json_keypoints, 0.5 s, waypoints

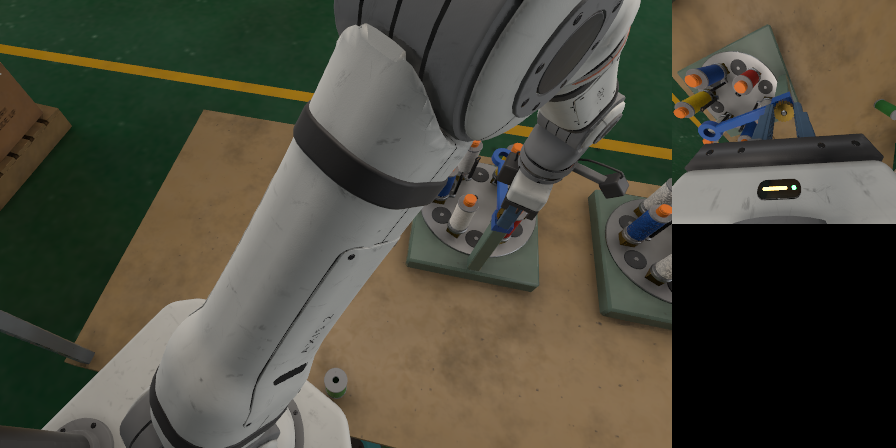R 569 -127 1042, 0 0 -100, -99 -12 0, 27. Base. Camera 118 -116 1605, 40 31 -86, 60 -80 -1
{"arm": {"points": [569.0, -127.4, 1162.4, 591.7, -124.4, 1042.3, 545.3, -130.2, 1042.5]}, "base": [0.0, 0.0, 0.000]}

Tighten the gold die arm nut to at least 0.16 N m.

{"arm": {"points": [569.5, -126.8, 1163.1, 574.3, -135.1, 1043.1, 564.3, -117.7, 1043.1]}, "base": [0.1, 0.0, 0.000]}
